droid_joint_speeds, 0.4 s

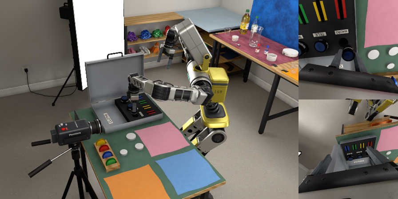R joints 150 61 -102 135 -51 88 -135, 267 -177 283, 22 13 -97, -49 87 0, 110. L joints 113 31 -113 99 -72 77 -110, 446 120 116, 0 0 -100, -13 99 0, 36. Torso joints 314. Base. Camera 350 1597 1130, 0 -84 -54, -100 -2 3

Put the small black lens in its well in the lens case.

[0.00, 0.00, 0.00, 0.00, 0.00, 0.00, 0.00, 0.00, -0.08, -0.14, -0.01, 0.01, -0.06, -0.10, 0.15, 0.77, -0.001, 0.000, 0.000, 0.000]
